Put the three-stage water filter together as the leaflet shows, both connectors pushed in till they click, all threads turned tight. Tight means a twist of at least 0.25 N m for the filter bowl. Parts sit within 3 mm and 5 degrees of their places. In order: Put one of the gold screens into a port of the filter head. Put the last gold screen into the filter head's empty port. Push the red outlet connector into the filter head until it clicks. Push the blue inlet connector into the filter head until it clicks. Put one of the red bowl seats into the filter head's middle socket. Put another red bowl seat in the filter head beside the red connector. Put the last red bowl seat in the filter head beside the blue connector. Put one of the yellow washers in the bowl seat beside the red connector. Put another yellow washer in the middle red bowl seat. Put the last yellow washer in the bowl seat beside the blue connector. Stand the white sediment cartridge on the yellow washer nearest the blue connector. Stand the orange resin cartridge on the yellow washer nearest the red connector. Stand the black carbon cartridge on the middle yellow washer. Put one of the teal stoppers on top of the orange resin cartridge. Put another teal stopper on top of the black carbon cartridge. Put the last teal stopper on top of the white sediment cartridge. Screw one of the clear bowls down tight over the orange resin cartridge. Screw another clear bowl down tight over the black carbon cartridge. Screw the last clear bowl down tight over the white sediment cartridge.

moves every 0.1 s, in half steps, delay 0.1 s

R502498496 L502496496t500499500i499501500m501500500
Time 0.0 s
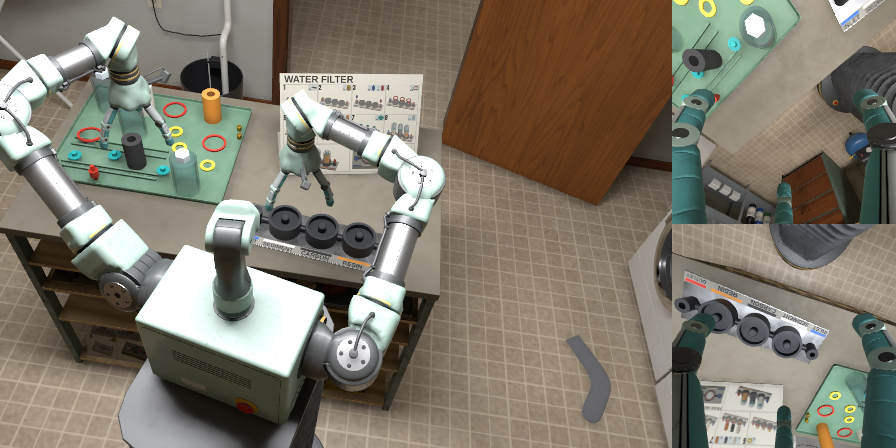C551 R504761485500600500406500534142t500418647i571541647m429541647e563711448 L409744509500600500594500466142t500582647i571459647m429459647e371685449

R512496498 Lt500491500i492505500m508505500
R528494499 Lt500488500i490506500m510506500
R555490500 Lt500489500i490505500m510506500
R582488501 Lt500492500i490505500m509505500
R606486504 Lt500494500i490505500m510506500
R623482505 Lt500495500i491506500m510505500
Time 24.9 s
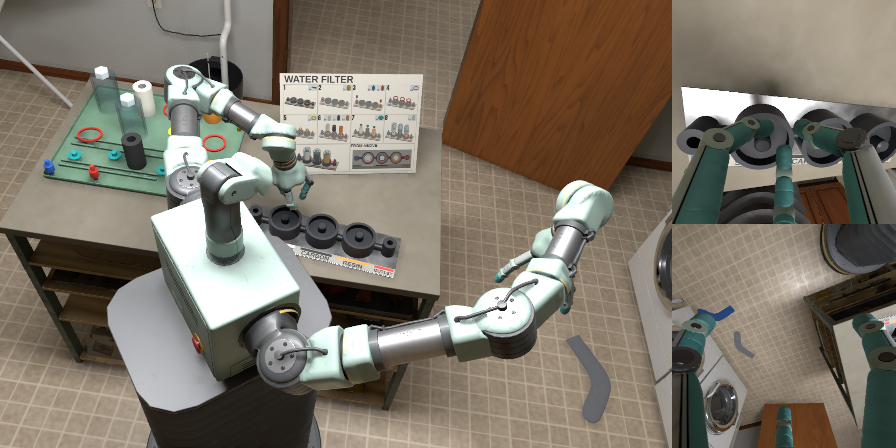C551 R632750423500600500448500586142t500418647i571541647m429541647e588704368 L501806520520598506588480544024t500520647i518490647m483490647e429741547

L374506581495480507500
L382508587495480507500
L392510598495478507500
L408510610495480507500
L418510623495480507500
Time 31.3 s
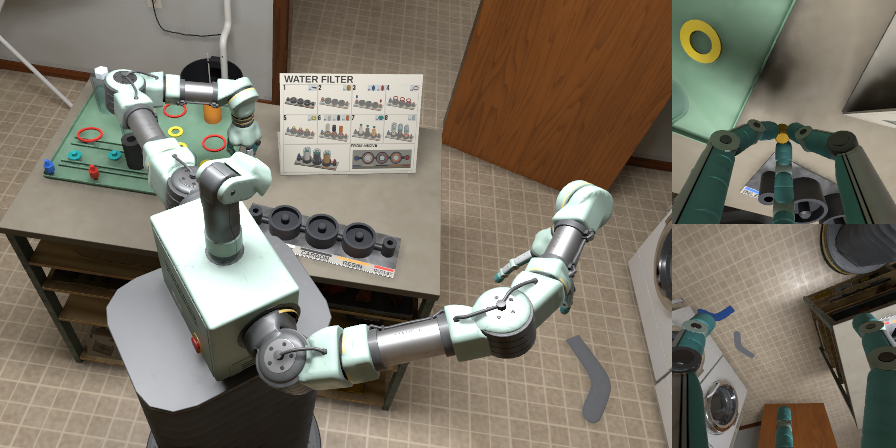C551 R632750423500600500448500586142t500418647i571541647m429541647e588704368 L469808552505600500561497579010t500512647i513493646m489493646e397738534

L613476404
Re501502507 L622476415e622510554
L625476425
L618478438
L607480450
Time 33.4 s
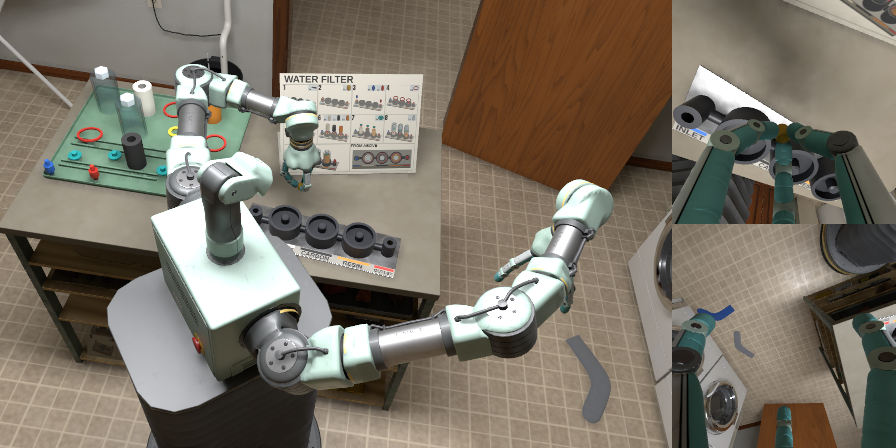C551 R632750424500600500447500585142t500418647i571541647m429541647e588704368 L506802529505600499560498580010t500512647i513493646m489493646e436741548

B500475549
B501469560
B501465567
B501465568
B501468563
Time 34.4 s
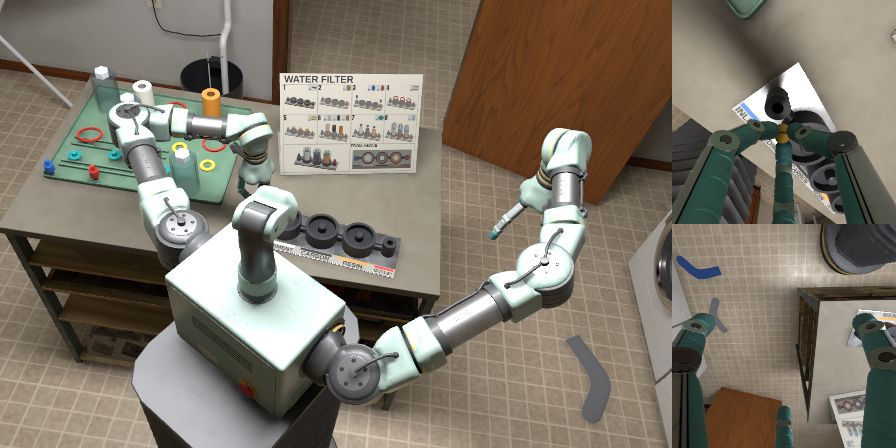C551 R632750459500600500422500562142t500418647i571541647m429541647e610704393 L479802515505600501529497596010t500512647i513493646m489493646e405741508

hold
hold
hold
hold
L496514495500498500500
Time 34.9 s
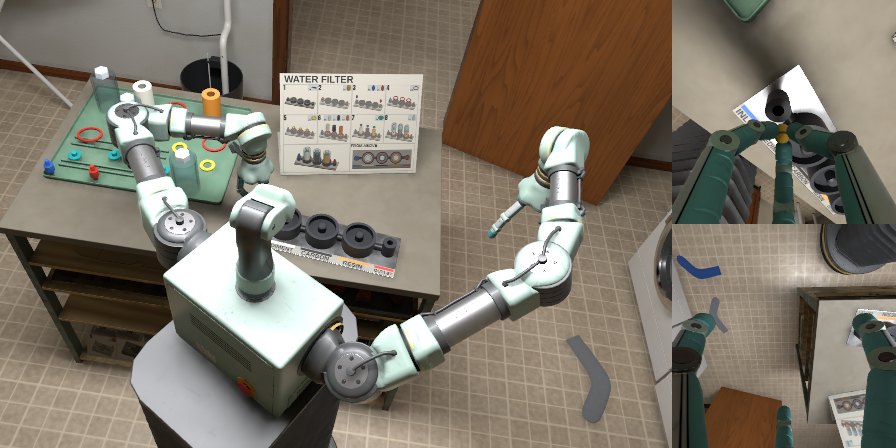C551 R632750460500600500422500562142t500418647i571541647m429541647e610704393 L478802515505600501529498596010t500512647i513493646m489493646e405741508

L490530495500494500500
L488542495
L492540497
L495528497
hold
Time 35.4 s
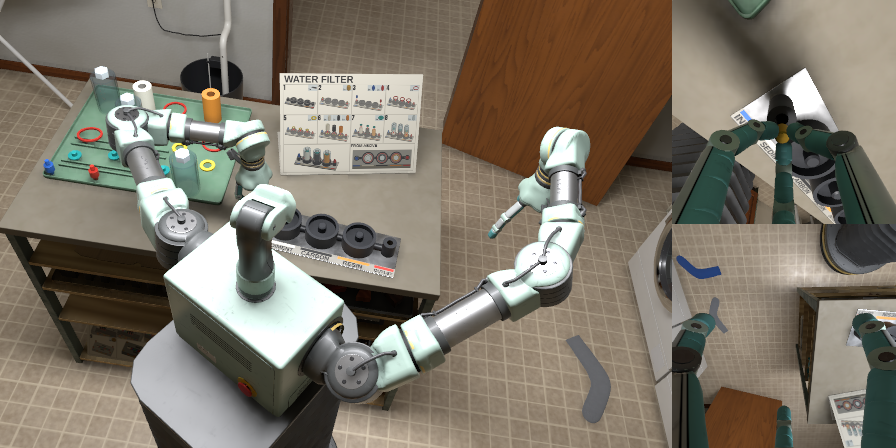C551 R632750459500600500422500562142t500418647i571541647m429541647e610704393 L477808515505600501527498596010t500512647i513493646m489493646e404743508

L500504497
hold
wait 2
L499502498503500500500
L500506500
L500510500
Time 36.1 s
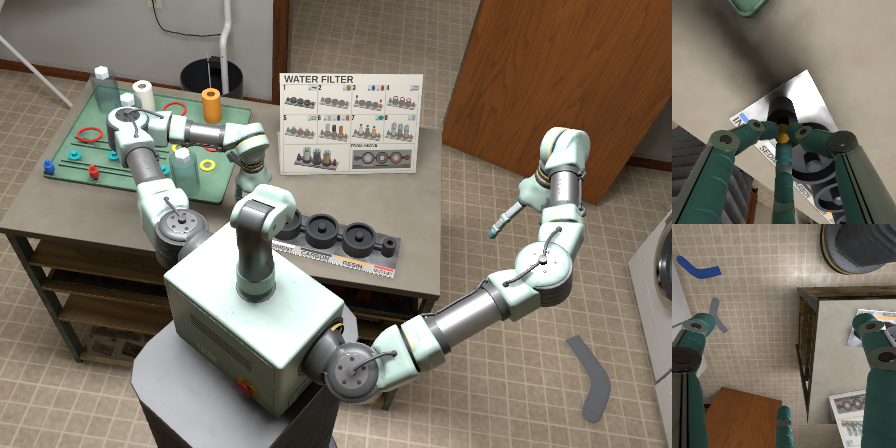C551 R632750459500600500422500562142t500418647i571541647m429541647e610704393 L477810515505600502527497596010t500512647i513493646m489493646e404744508

L502510499
L500510497
L500510497
hold
hold
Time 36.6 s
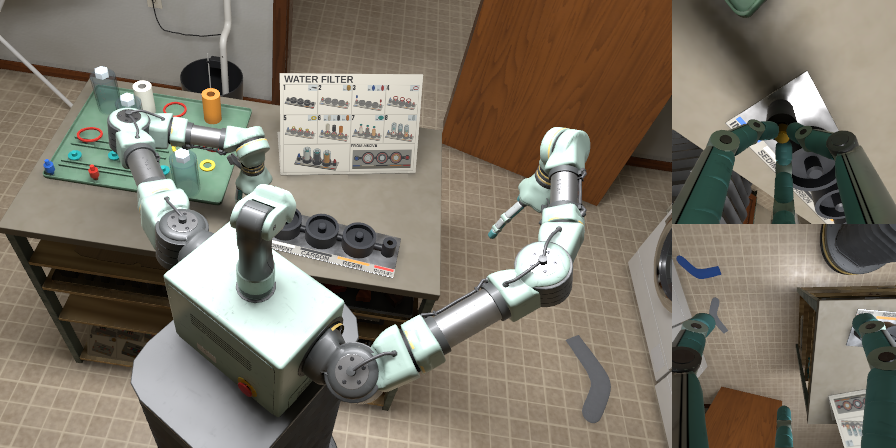C551 R632750459500600500422500562142t500418647i571541647m429541647e610704393 L477813515505600502527497596010t500512647i513493646m489493646e404745508

hold
hold
L500498497t500494497i492505496m508504496
Lt500498499i497502499m503501499
Lt500501500i501500500m499500500
Lt500502500i502499500m498499500
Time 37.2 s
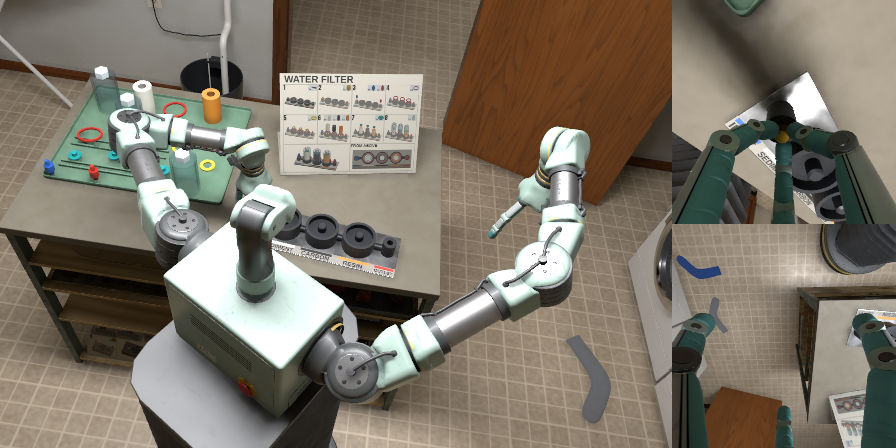C551 R632750459500600500422500562142t500418647i571541647m429541647e610704393 L477813515505600502527497596012t500513647i513492647m488493647e404745508

Lt500503500i503498500m497499500
Lt500504500i503498500m496498500
Lt500508500i506496500m494496500
Lt500507500i504498500m495497500
hold
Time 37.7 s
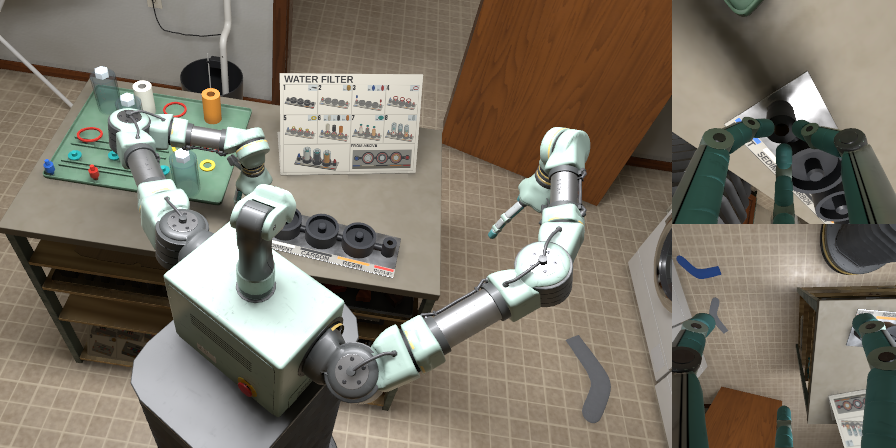C551 R632750459500600500422500562142t500418647i571541647m429541647e610704393 L477813515505600502527497596027t500521647i519489647m482489647e404745508

Lm498499500
L499496498
L499486498
L499474498
L500464497
L500462497
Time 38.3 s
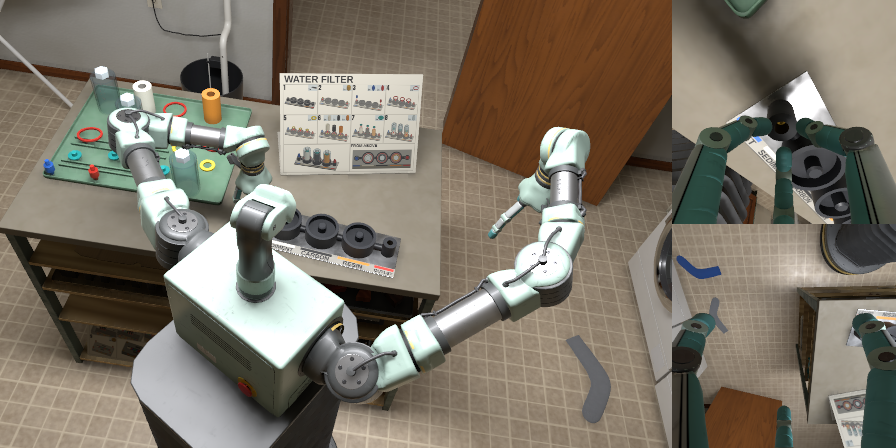C551 R632750459500600500422500562142t500418647i571541647m429541647e610704393 L477811515505600502527497596030t500523647i520489647m480488647e404744508

L499470496
hold
hold
hold
hold
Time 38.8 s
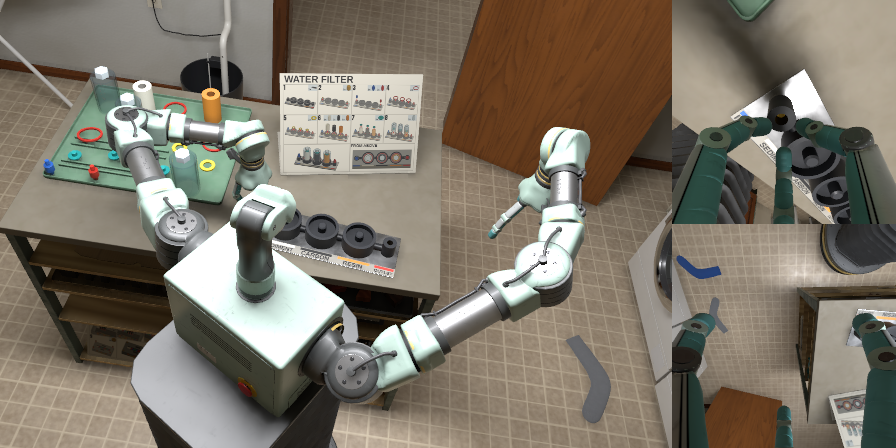C551 R632750459500600500422500562142t500418647i571541647m429541647e610704393 L477807515505600502527497596030t500523647i520489647m480488647e404743508

L486486502t500504500i503498500m497498500
L470472508t500505500i504497500m495498500
L444458514m496498500
L419448519
L395438524498498501500
L381432528
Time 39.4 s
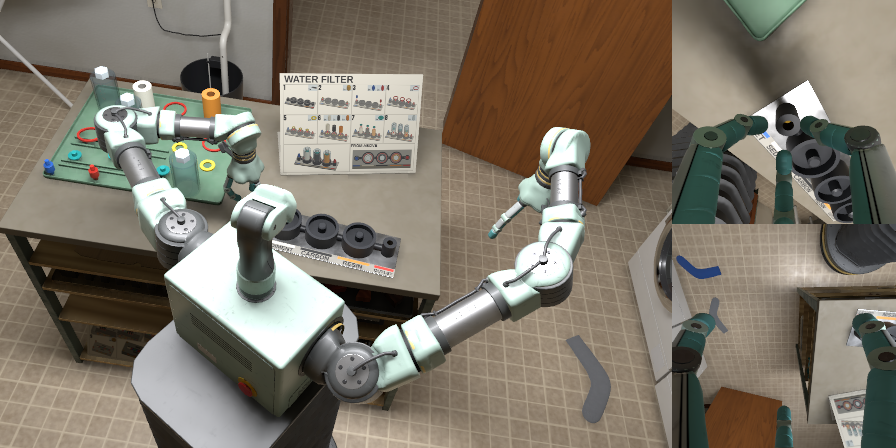C551 R632750459500600500422500562142t500418647i571541647m429541647e610704393 L468801518505600502527497596039t500528647i524486647m476486647e394740501

L374428531
L371428531500498503500
L370430532
L367434532500498503500
L363450533
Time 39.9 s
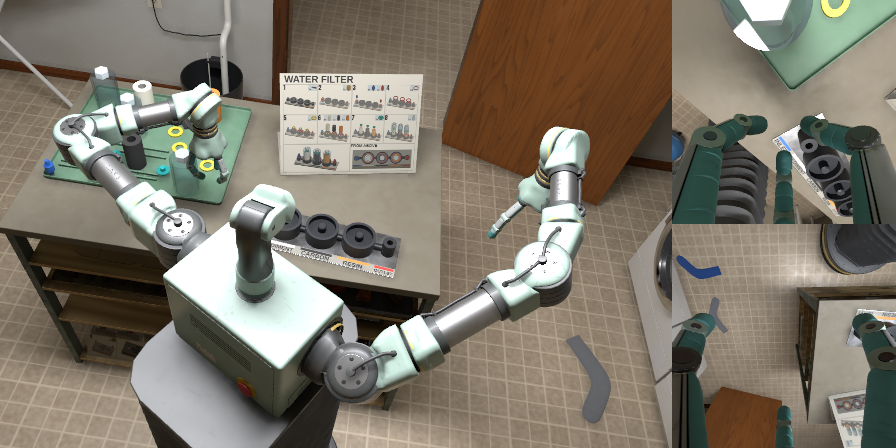C551 R632750459500600500422500562142t500418647i571541647m429541647e610704393 L445789524504600502526497597039t500528647i524486647m476486647e381738490

L358468534500498503500
L354486535e457504447
L354498535500498503500e466504450
L354514535500498503500e471506459
L355526534e476504463
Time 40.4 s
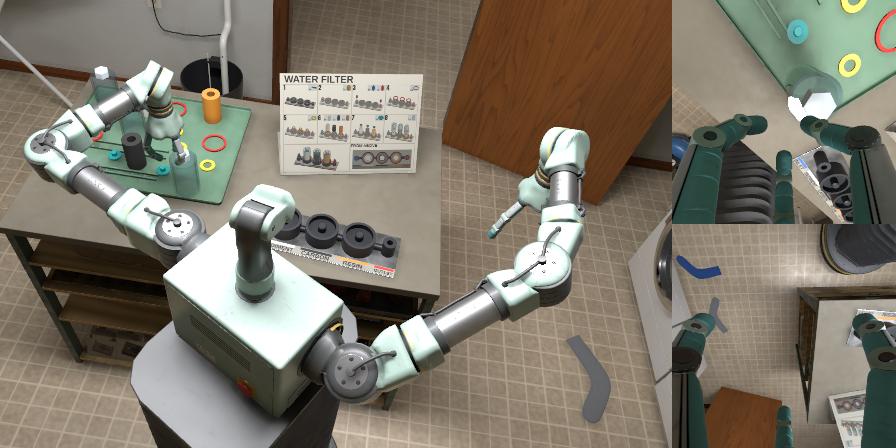C551 R632750459500600500422500562142t500418647i571541647m429541647e610704393 L417783531503600501525498597039t500528647i524486647m476486647e371738477

L358538534500498503500e484502472
L358542534501498504500e487502482
L360546533e492502491
L360548533e498502501
L364554532500498503500e506504510
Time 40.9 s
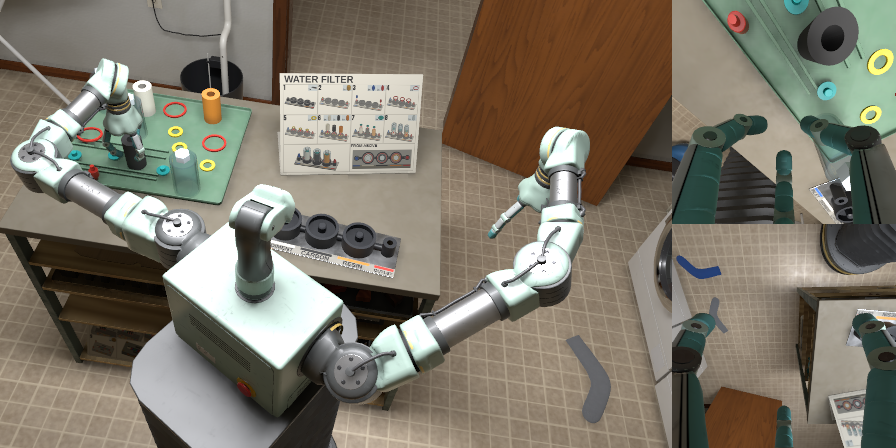C551 R632750459500600500422500562142t500418647i571541647m429541647e610704393 L386791539502600500523499597039t500528647i524486647m476486647e367739471

L368560531e513506521
Re498504507 L386564526e516510528
L405564521501498504500
L434558515
L460548508
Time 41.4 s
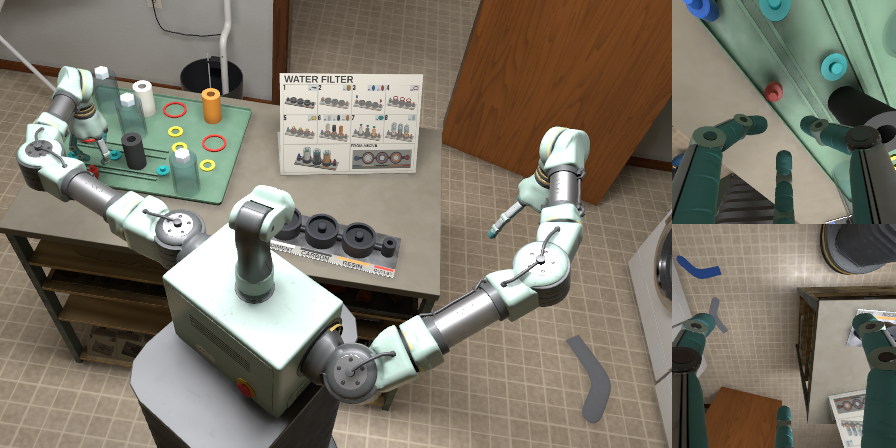C551 R632750460500600500422500562142t500418647i571541647m429541647e610704393 L365803544501600499522500597039t500528647i524486647m476486647e368740474

L479530503
hold
hold
L500498497
hold
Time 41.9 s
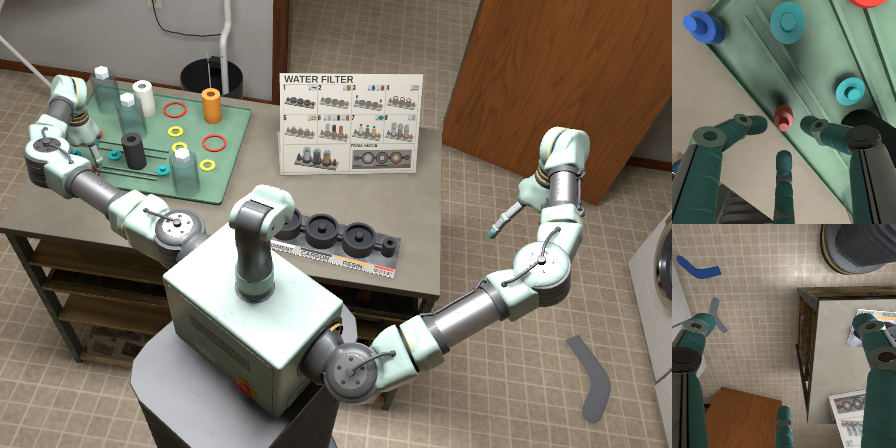C551 R632750459500600500422500562142t500418647i571541647m429541647e610704393 L359810546500600500522500598039t500528647i524486647m476486647e370741476

hold
L500516497
L500536497
L500552497
L500556497
L503540497
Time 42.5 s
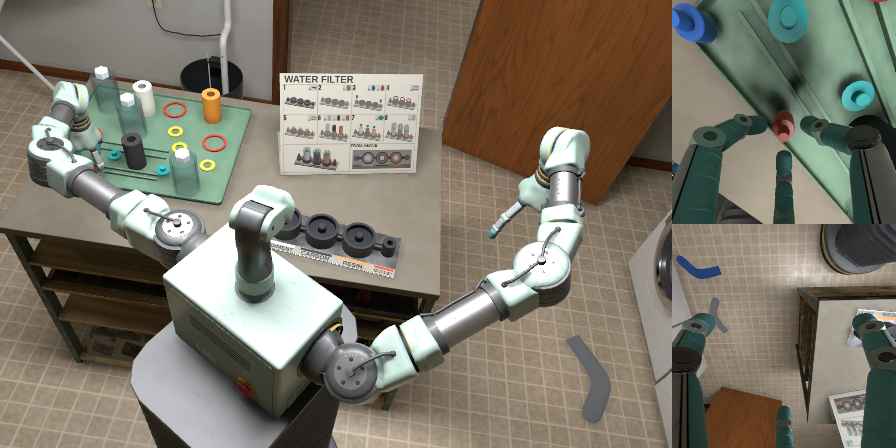C551 R632750459500600500422500562142t500418647i571541647m429541647e610704393 L359817546500600500522500598039t500528647i524486647m476486647e371742478

L503522497
hold
hold
hold
hold
Lt500494500i496503500m504502500
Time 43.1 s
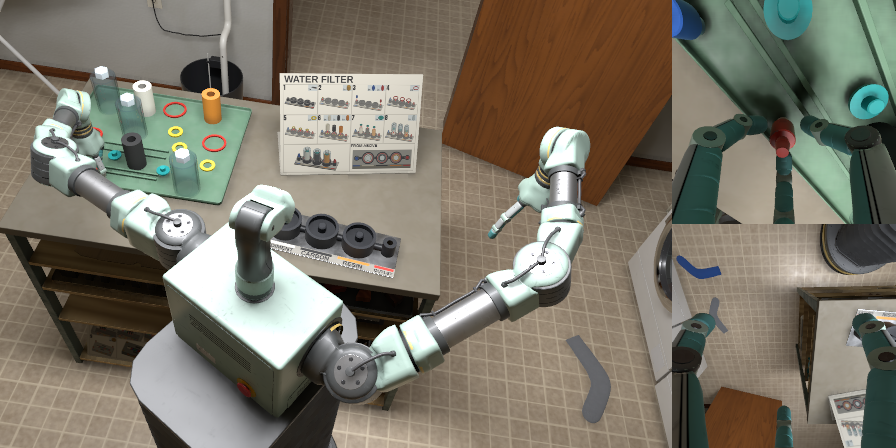C551 R632750459500600500422500562142t500418647i571541647m429541647e610704393 L359820546500600500522500598039t500528647i524486647m476486647e371742479

hold
Lt500494500i495503500m504502500
Lt500494500i495503500m504503500
Lt500494500i495503500m504503500
Lt500494500i495503500m504503500
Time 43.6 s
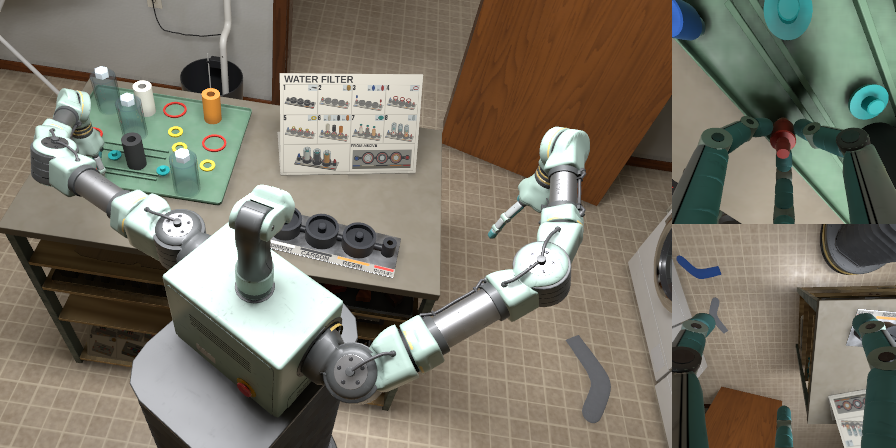C551 R632750459500600500422500562142t500418647i571541647m429541647e610704393 L359820546500600500522500598024t500519647i518489647m481490647e371742479

Lt500500499i500500499m505502500
Lt500494497i492505496m507503497
Lt500482491i478513487m520511488
Lt500476488i471517481m526515482
L500494497
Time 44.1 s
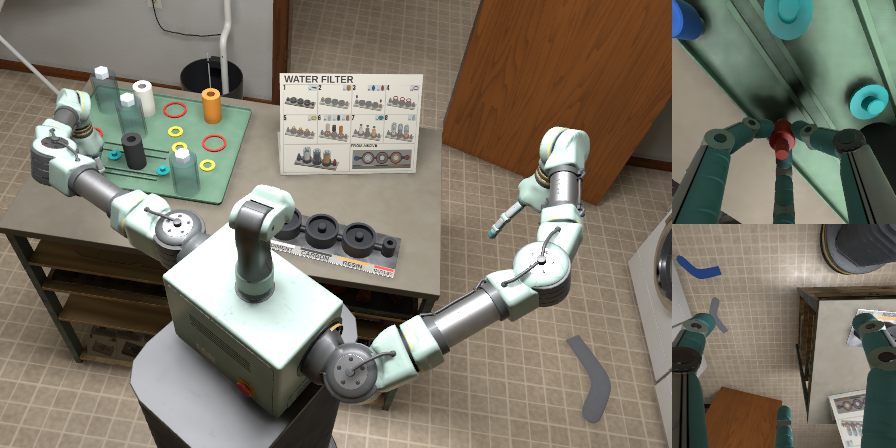C551 R632750459500600500422500562142t500418647i571541647m429541647e610704393 L359820546500600500522500598019t500516646i516490647m484491646e371742479

L500492497t500479488
L503480495
L505466490
L520456475
L542454454e469500448
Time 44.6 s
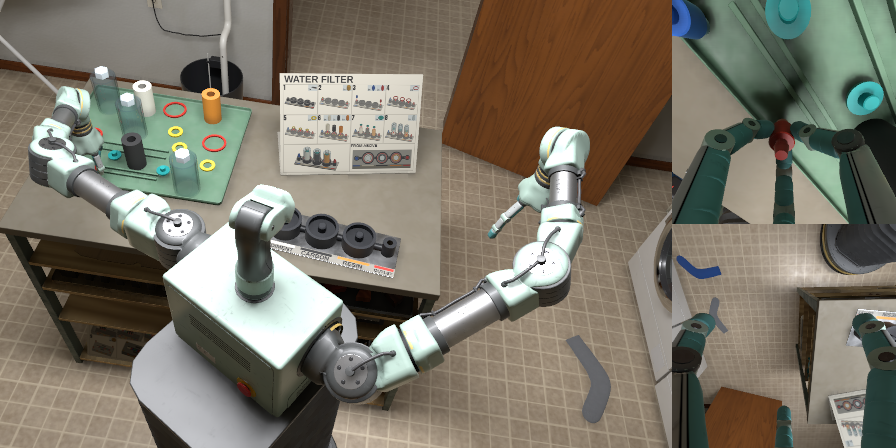C551 R632750460500600500422500562142t500418647i571541647m429541647e610704393 L360817546500600500522500598019t500516646i516489647m484491646e371742478

L568462429e458500426
L589470411e458504420
L606478402500502500500t500476486i470520478m528516479e463502423
L614480400t500474484i467521474m531518476e471506432
L621482405t500471481i465523470m534519472
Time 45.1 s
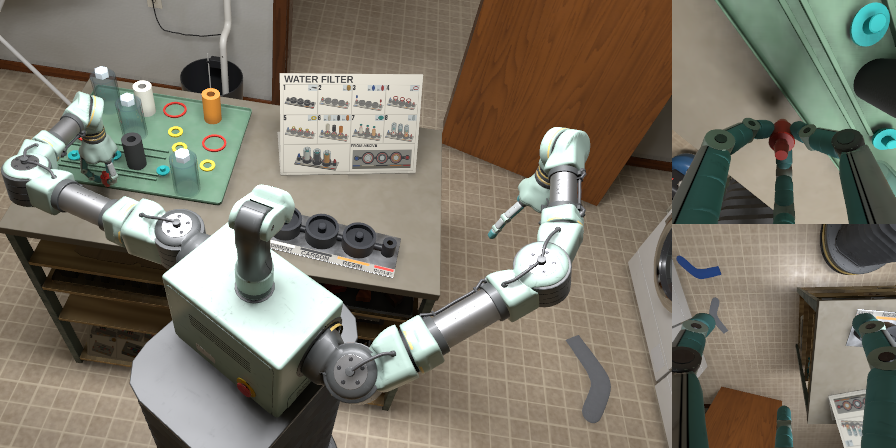C551 R632750459500600500422500562142t500418647i571541647m429541647e610704393 L375811531499600500522500597019t500516646i516490646m485491646e363742464

L625484409
L630484415
L634484420t500472482e502504506
L636484426e509508523
L640484433e515508542
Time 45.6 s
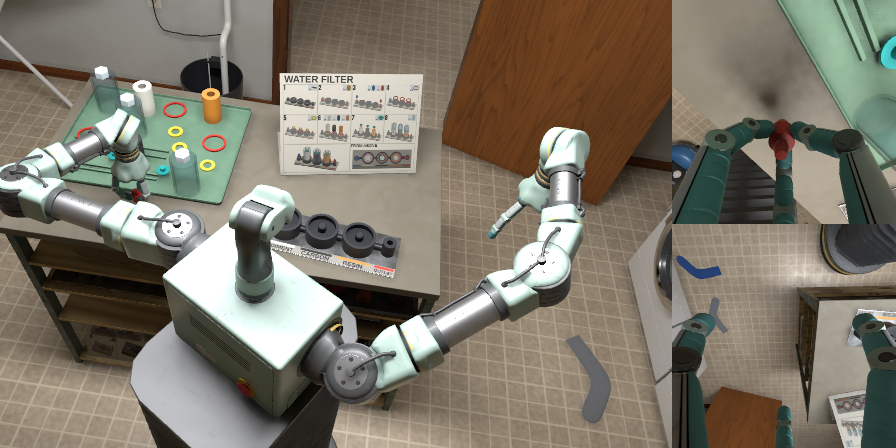C551 R632750459500600500422500562142t500418647i571541647m429541647e610705393 L403808514499600501523500597019t500515646i516490646m485491646e361742457

L642482447e530508569
L645482466499502498500
L646482486t500474484i467522474m531517476
L649482502t500479489i473518481m525514483
L651484508t500480489
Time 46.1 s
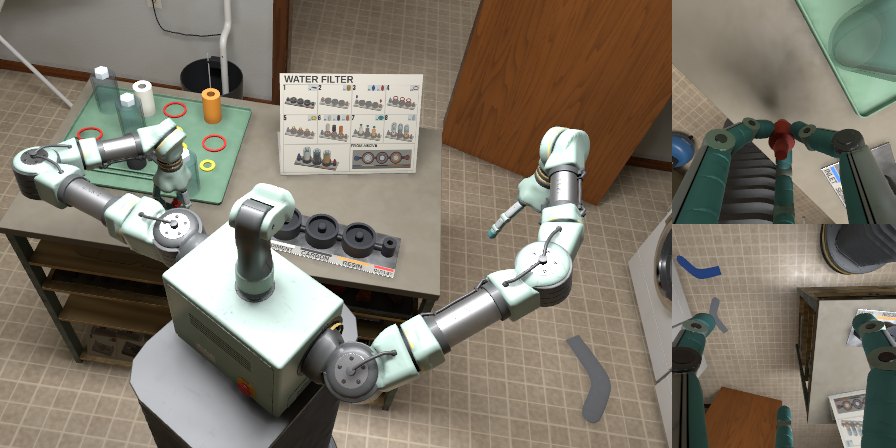C551 R632750459500600500422500562142t500418647i571541647m429541647e610704393 L428806508499600500523500597019t500515646i516490646m485491646e366743470

L651484505
L652484496
L650484485
L651486474
L650488464
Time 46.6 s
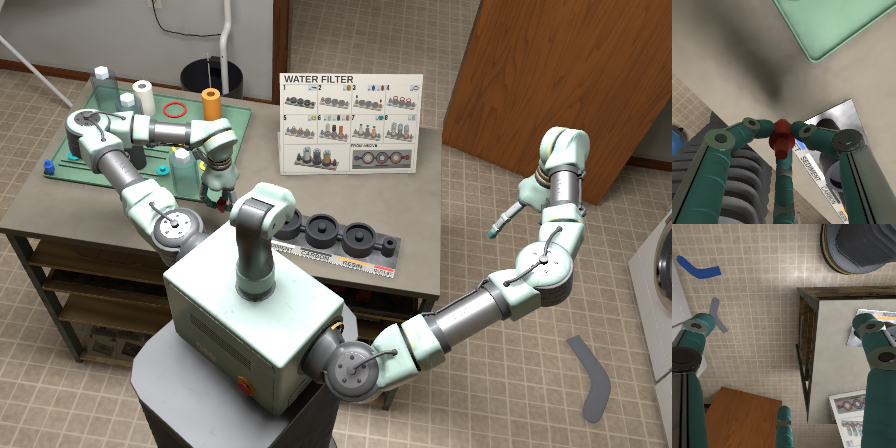C551 R632750460500600500422500562142t500418647i571541647m429541647e610704393 L458803508499600500524500597019t500516646i516490647m485491646e386737496

L647490453
L644492443
L642492442
L643492449
L646492462500502500500
